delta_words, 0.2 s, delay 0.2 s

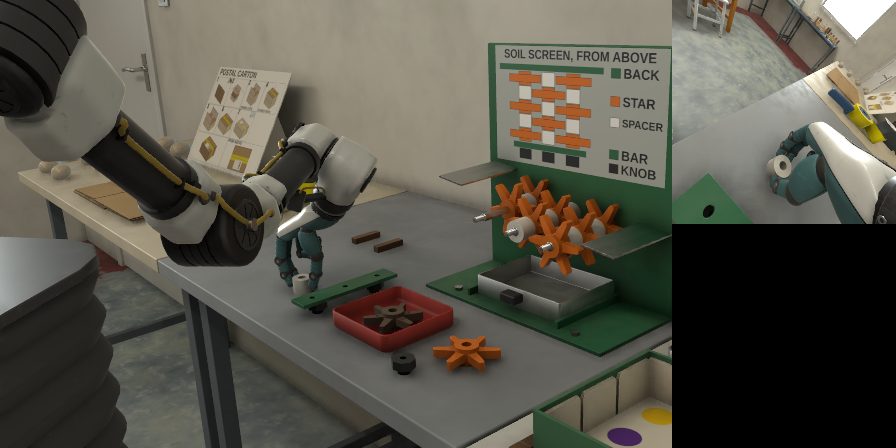R -93 460 1184, -1 100 0, -77 0 64, 25, tips 15 26 124, 23 67 125, 6 65 125, -10 40 66, -21 39 59. Base. Camera 480, -2 30 95, 100 8 0

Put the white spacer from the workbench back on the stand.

R right 21 up 30 near 13 tipaway 3 ccw 3 tipright 10 close 17t501516497i499492498m500493498r500500495l501501496
